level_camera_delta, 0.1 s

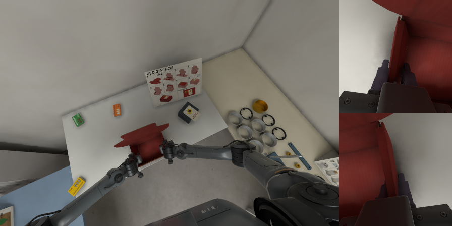R -29 942 126, -14 93 33, 92 0 40, 13. L -230 923 40, -11 94 32, 92 -2 38, 28. Base. Camera 966, 0 93 36, 100 0 0

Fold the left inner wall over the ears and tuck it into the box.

R502502501503500501493 L496501498499501502490 B500500500
